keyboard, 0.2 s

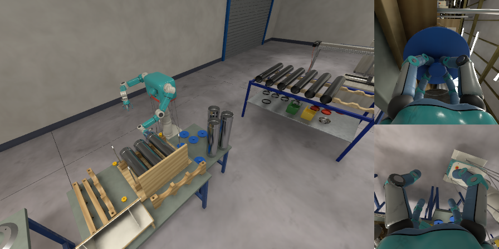R -826 1119 1723, 0 100 0, 98 0 22, 79, tips 0 -46 123, 47 0 123, 0 46 123, -47 0 123. L -468 1213 1269, 69 -3 -73, 51 -70 51, 19, tips 0 17 121, 16 0 120, 0 -15 120, -17 0 121. Base. Camera 1464, -3 64 77, 100 4 0

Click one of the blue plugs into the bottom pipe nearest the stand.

L> d1 s2 x15
